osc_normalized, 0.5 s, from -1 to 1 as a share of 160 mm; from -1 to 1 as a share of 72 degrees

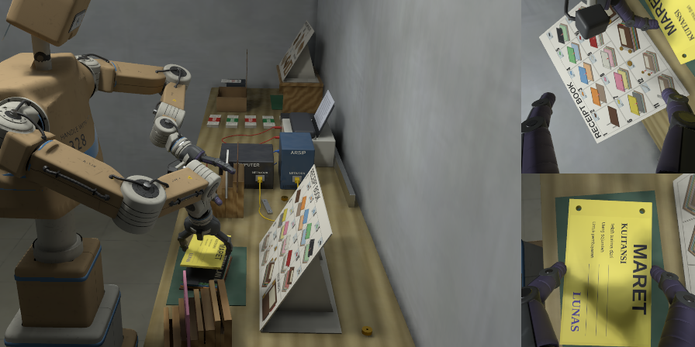R 398 3 80, 5 47 -88, 99 -11 -1, 99, tips 0 -58 146, 0 58 147. L 442 75 234, 74 -46 -49, -26 48 -84, 126, tips 0 74 146, 0 -74 147. Base. Camera 510 -1379 859, 2 93 -37, 100 -1 2

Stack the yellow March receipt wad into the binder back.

[-0.001, 0.006, -0.062, 0.000, 0.000, 0.000, -0.34, 0.000, 0.000, 0.000, 0.000, 0.000, 0.000, 0.000, 0.000, 0.000, 0.000, 0.000, 0.000, -0.99, 0.000, 0.000, 0.000, 0.000, 0.000, 0.000, 0.000, 0.000, 0.000]
